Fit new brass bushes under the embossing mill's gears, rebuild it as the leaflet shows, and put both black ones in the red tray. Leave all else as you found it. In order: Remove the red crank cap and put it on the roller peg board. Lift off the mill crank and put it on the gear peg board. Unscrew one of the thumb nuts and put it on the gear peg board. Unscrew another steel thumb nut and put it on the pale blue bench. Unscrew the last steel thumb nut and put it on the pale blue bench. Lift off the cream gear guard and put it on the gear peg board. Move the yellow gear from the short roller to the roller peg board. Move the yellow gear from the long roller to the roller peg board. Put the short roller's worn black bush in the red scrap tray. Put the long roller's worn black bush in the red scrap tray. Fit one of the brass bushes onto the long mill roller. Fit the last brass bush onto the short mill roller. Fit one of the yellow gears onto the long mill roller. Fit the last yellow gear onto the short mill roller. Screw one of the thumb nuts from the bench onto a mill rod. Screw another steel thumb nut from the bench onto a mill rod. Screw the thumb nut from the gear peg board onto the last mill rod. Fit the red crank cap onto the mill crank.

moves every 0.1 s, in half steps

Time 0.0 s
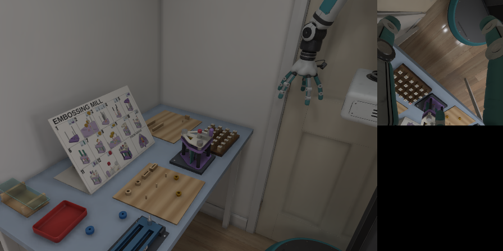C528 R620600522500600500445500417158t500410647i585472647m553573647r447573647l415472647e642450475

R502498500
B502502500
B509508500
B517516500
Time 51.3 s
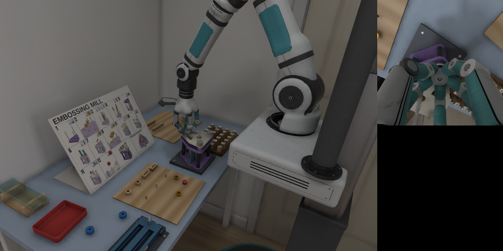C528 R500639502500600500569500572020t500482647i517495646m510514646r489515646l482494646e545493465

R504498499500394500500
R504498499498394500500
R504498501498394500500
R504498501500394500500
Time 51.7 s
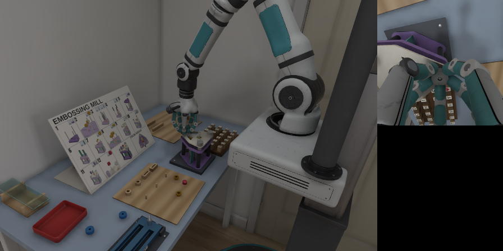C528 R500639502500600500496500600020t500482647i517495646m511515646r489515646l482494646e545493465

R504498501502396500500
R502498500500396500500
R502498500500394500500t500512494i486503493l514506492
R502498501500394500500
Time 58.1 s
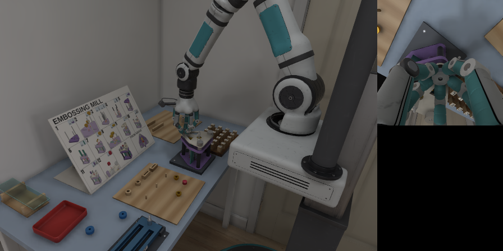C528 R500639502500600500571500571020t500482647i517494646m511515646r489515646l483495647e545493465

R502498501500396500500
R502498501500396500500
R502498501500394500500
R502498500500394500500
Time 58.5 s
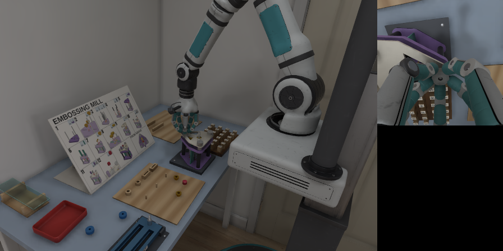C528 R500639502500600500499500600020t500482647i518494646m511515646r489515646l483495647e545493465

R502498500500394500500
R502498500500396500500
R502498500500396500500
R502498500500394500500
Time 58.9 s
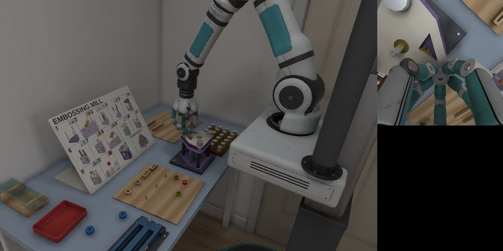C528 R500639502500600500421500562020t500482647i517494646m511515646r489515646l483495647e545493465

R502498500500394500500
R502498500500394500500
R502498500500396500500
R502498500500396500500
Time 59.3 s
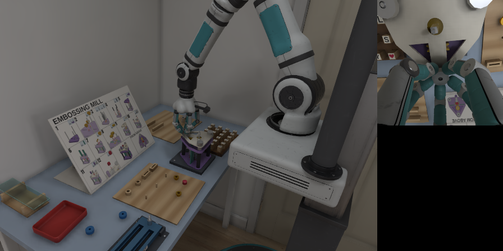C528 R500639503500600500400500496020t500482647i517494646m511515646r489515646l483495647e545493465

R502498500500394500500
R502498500500394500500
R502498500500396500500
R502498500500396500500
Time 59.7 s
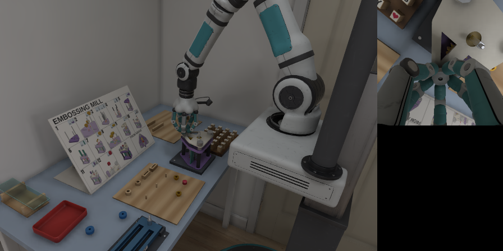C528 R500639503500600500433500426020t500482647i517494646m511515646r489515646l483495647e545493465

R502498500500394500500
R504498499500394500500
R504498499500394500500m494487492r510489492l515506491
R504498499500398500500t500509496i487503494m495490494r508491494l512505493
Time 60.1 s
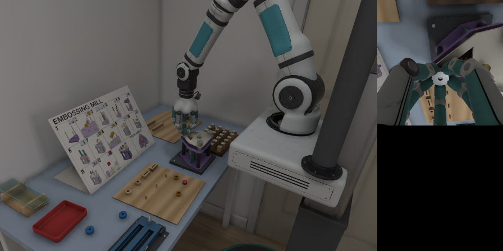C528 R500639502500600500516500401020t500482647i517494646m511515646r489515646l483495647e545493465

R504498499500414500500t500503499i495501498m498496498r503496498l505502498
R504498499500438500500t500500499i500501500m500501500r499500500l500499500
R504498499500484500500t500500499i501500500
R502498500500530500500t500500499m500501500r500501500l499500500
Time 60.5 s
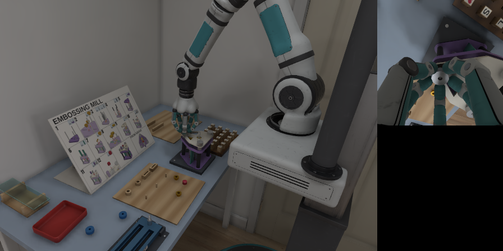C528 R500638502500600500556500417023t500480647i519494647m512517646r488516647l482494648e545492465

R502500501500566500500t500499500i501500500m501501500r500501500
R502500501500590500500t500498500i502500499m502502500r498502500l498499499
R502498500500602500500t500495500i505499499m503504500r496505499l494498499
R502498500500604500500i504499500
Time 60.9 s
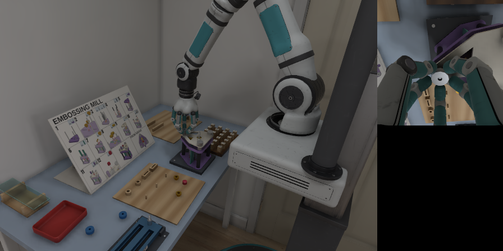C528 R500639502500600500497500400029t500478647i521493646m513518646r487518646l479493647e545493465

R502498501500604500500i503499500m501502500r498502500l497499500
R502498501500602500500
R502498500500602500500
R502498500500604500500r501500500
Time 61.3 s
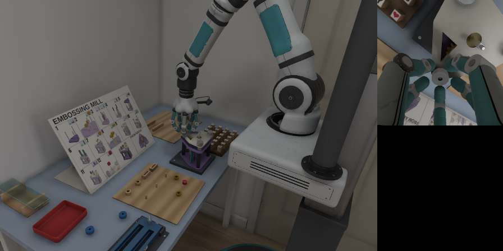C528 R500639502500600500428500431034t500475647i524492646m514520646r485520646l476492647e545493465

R502498500500604502500
R502498500500602502500
R502498500500602500500
R502500501500602500500
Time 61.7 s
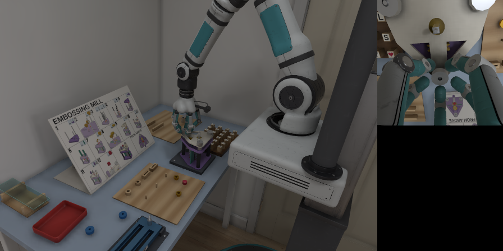C528 R500638502500600500400500502034t500475647i524492646m514520646r485521646l476492647e545492465

R502500501500604500500
R502498500500604500500
R502498500500602500500
R502498500500602500500
